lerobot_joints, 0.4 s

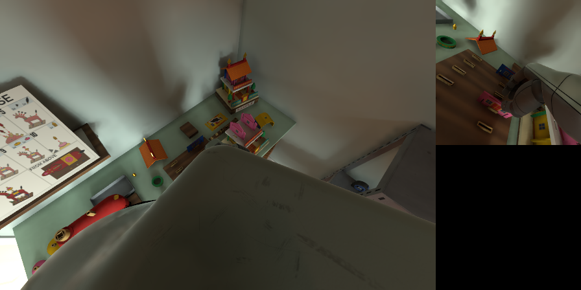R joints 87 -3 110 36 -87 -59, 233 -392 99, 7 -3 -100, 92 -39 7, 13, tips 19 40 148, 30 72 150, 8 73 149, -14 48 80. Torso joints 675. Base. Head -66 61. Camera 57 -60 909, 20 -44 -87, -91 -41 0
{"j1.pos": 87.2, "j2.pos": -2.6, "j3.pos": 110.0, "j4.pos": 36.3, "j5.pos": -87.3, "j6.pos": -59.4, "grip.pos": 12, "thumb_x.pos": 19.1, "thumb_y.pos": 40.1, "thumb_z.pos": 148.1, "index_x.pos": 30.4, "index_y.pos": 72.4, "index_z.pos": 149.7, "middle_x.pos": 8.2, "middle_y.pos": 72.6, "middle_z.pos": 149.5, "ring_x.pos": -13.7, "ring_y.pos": 48.2, "ring_z.pos": 79.7, "t1.pos": 674.7, "forward.pos": 0.0, "left.pos": 0.0, "turn_left.pos": 0.0, "pan.pos": -66.0, "tilt.pos": 60.9}

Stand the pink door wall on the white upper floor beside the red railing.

{"j1.pos": 87.2, "j2.pos": -3.0, "j3.pos": 108.4, "j4.pos": 36.3, "j5.pos": -85.6, "j6.pos": -60.6, "grip.pos": 12, "thumb_x.pos": 19.2, "thumb_y.pos": 39.7, "thumb_z.pos": 148.1, "index_x.pos": 30.4, "index_y.pos": 72.2, "index_z.pos": 149.7, "middle_x.pos": 8.1, "middle_y.pos": 72.7, "middle_z.pos": 149.4, "ring_x.pos": -13.7, "ring_y.pos": 48.4, "ring_z.pos": 79.0, "t1.pos": 674.6, "forward.pos": 0.0, "left.pos": 0.0, "turn_left.pos": 0.0, "pan.pos": -66.0, "tilt.pos": 60.9}
